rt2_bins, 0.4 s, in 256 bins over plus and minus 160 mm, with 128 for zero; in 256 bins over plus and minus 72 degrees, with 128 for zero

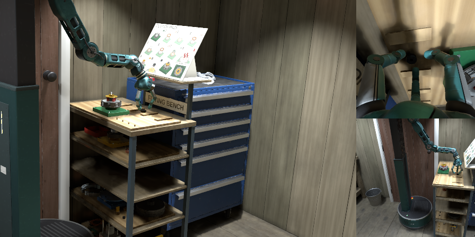R 553 -112 889, 0 0 -100, -70 71 0, 47, tips 0 -34 153, 26 15 152, -26 15 152. Base. Camera -1072 -1739 1395, 74 63 -24, 66 -75 6

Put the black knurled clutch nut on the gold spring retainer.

0 128 129 128 128 128 128 176 128 132 129 132 131 130 124 131 130 128 128 128
